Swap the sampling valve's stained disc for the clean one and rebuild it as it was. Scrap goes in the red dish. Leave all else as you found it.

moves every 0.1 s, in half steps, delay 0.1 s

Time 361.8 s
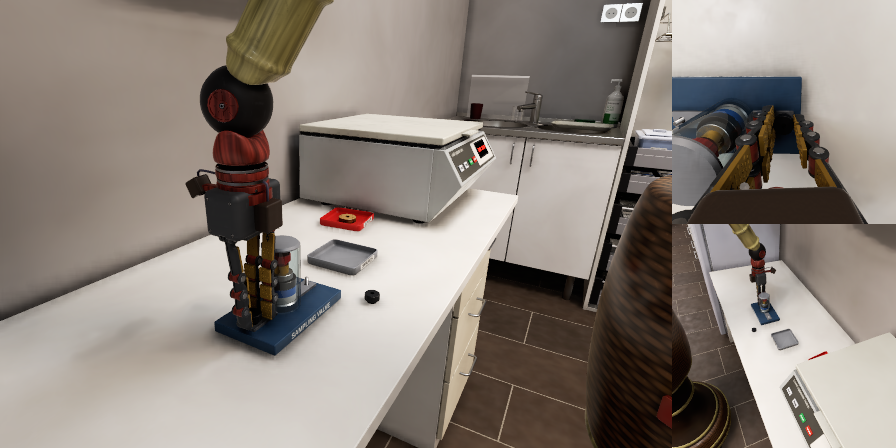C519 R473577378501600502453503412023e534424361

hold
hold
R502496500500542502500
R502496500500584502500
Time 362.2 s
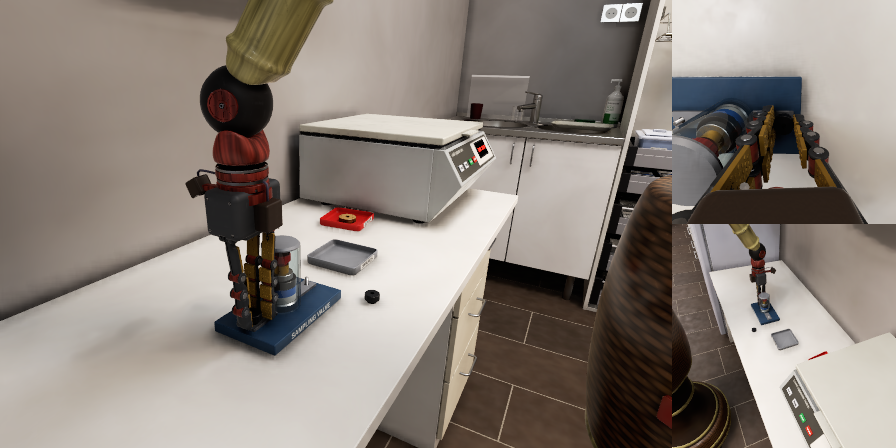C519 R473577378501600502450503413023e534424361

R502496500502604504500
R502496500502606504504
R502496500502606504500
R502496500500606504500
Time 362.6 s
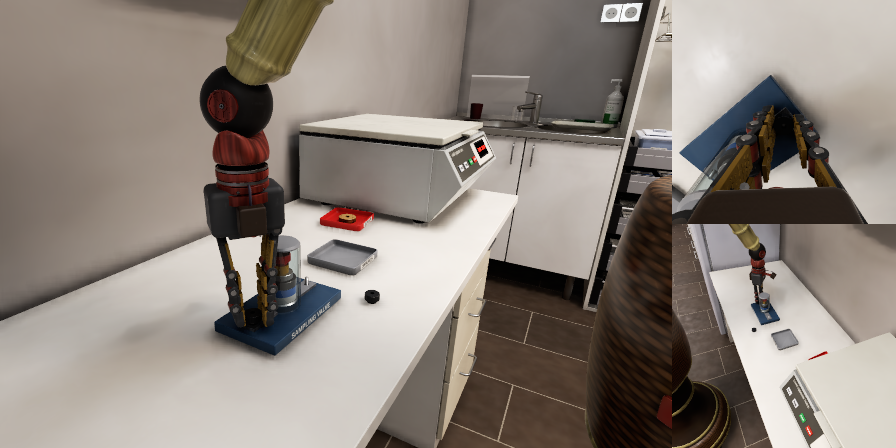C519 R473577378501600502405502470023e534424361

R502496500502606504500
R502496500502608504500
R502496500502606504500
R502496500502606504500
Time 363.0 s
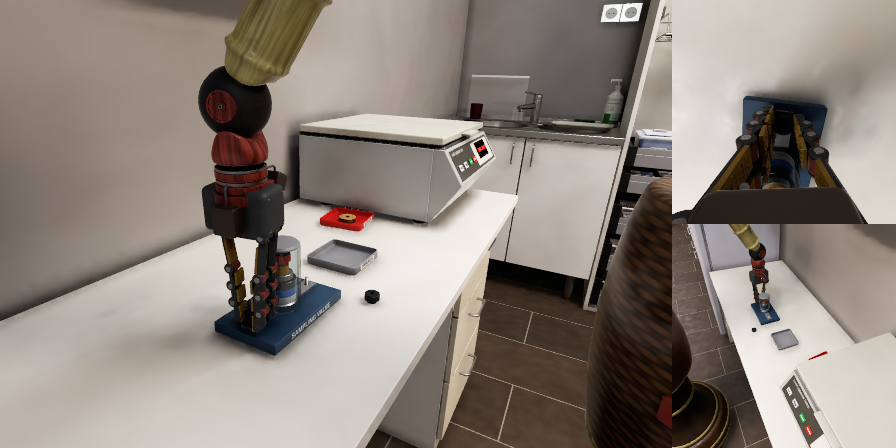C519 R472577378502600503411500545023e534424361

R504496500502606504500
R504496500502606504500
R504496500502606504500
R504496500502602504500
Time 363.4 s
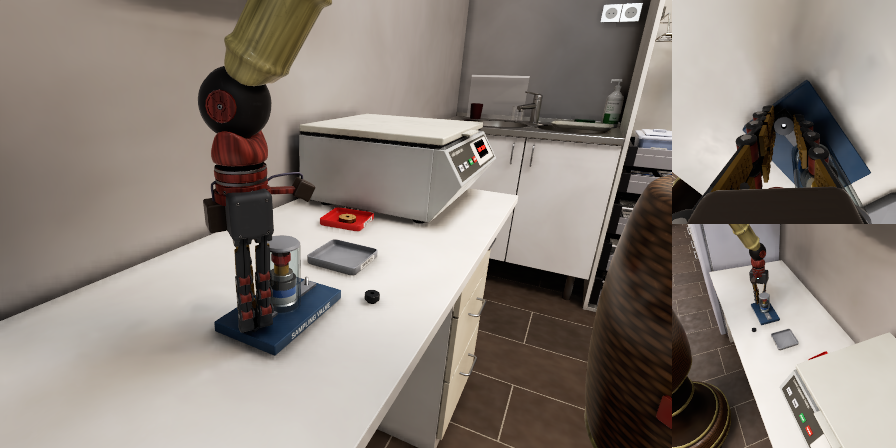C519 R472577378502600502466498594023e534424361

R504494500502578504500
R504496498502552502500
R502496498500538500500
R502496500500490500500
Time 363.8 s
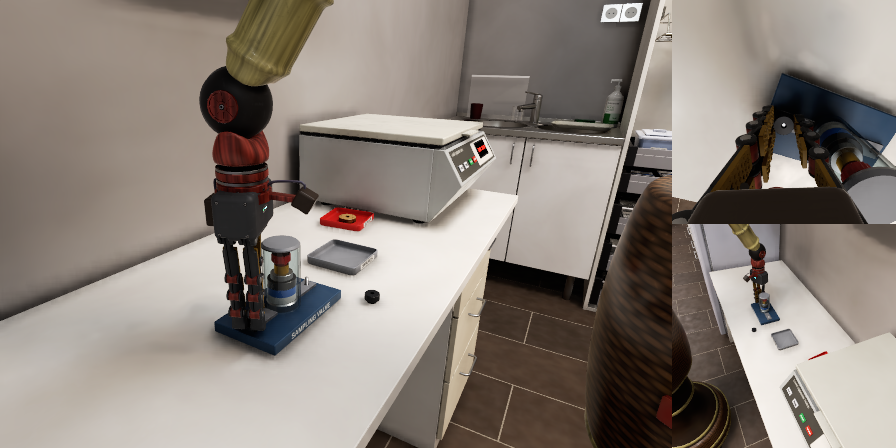C519 R473577378501600503516497599023e535424361

hold
hold
hold
hold
R502496500500522500500
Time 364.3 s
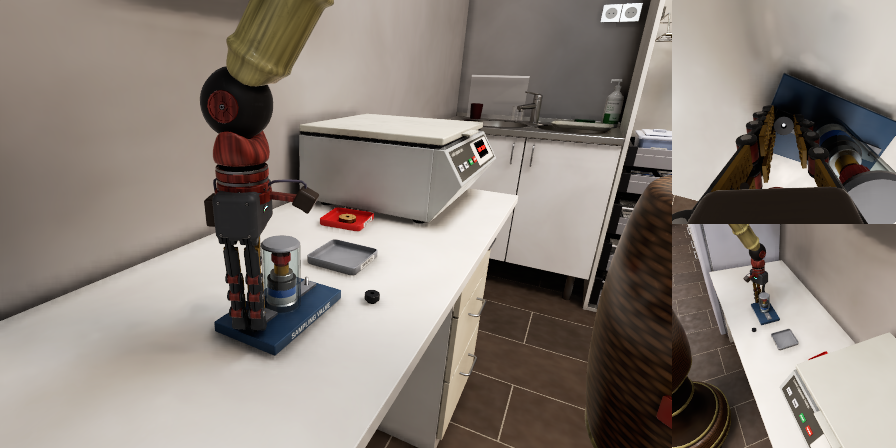C519 R473577378501600502509498600023e535424361

R502496500500540500510
R502496498500532502508
R502496498502514502500
hold
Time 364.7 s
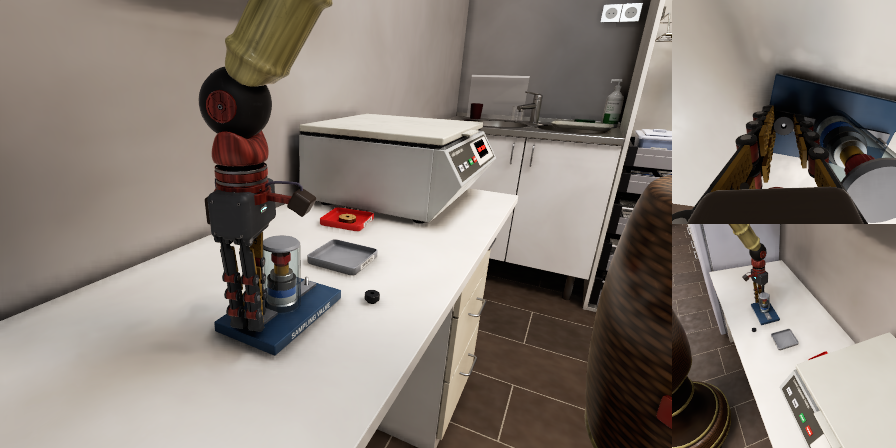C519 R472577378502600502527498596023e535424361

hold
R502494500500500500500
hold
R504496500
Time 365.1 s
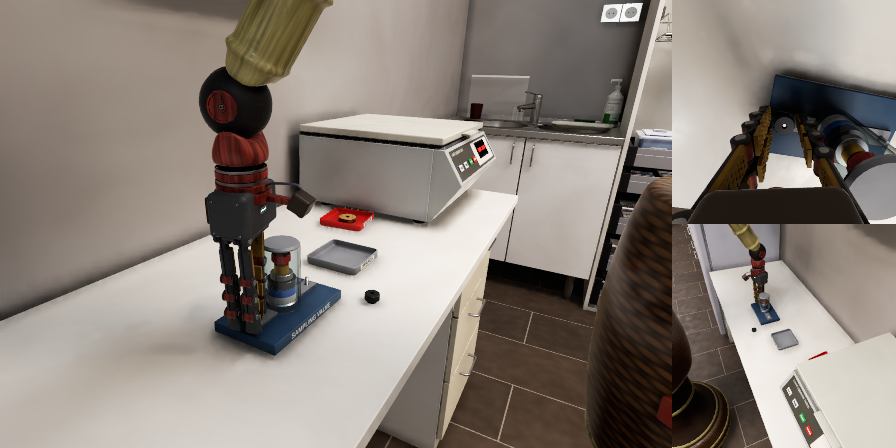C519 R472577378501600502529497596031e535424361

hold
hold
hold
R502474500
R502454500
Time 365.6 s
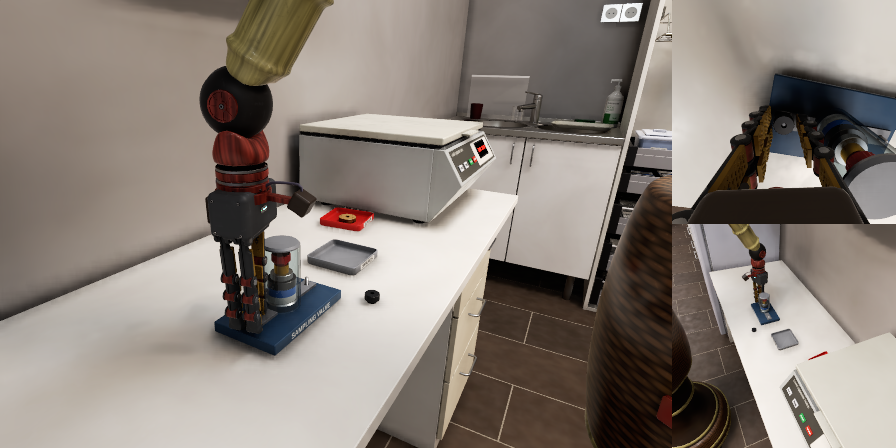C519 R473577378501600502529497596031e535424361

R502438500
R504440498
R502438500
R502440500
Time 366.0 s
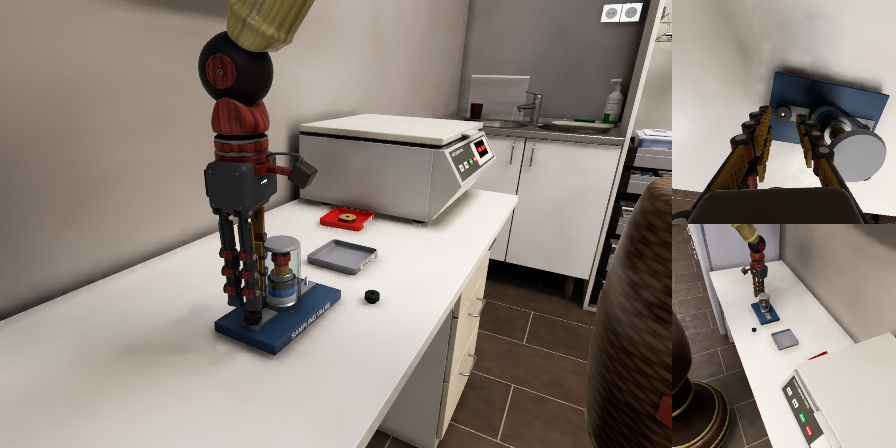C519 R473567378501600502529497596031e539417360

R502438500
R502438500
R502438498
R508442501500492500506
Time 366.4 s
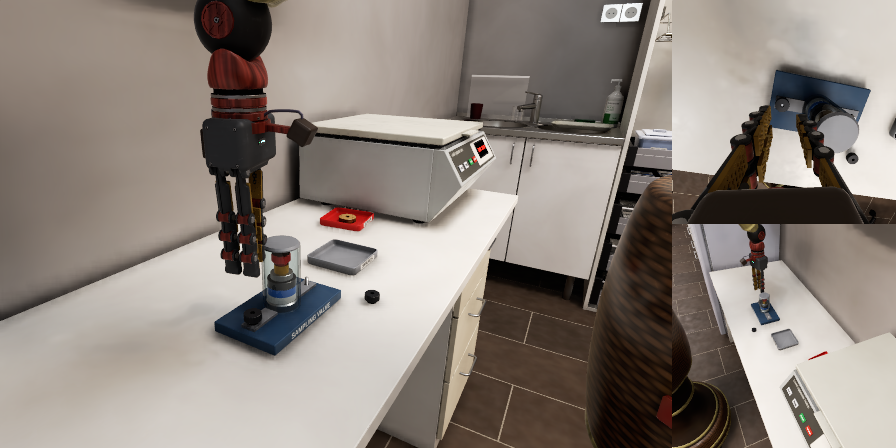C519 R473555378501600502529498596031e544410359

R537458520500458498500
R571478542498420498500
R598500556498400498500
R608514563498398498500
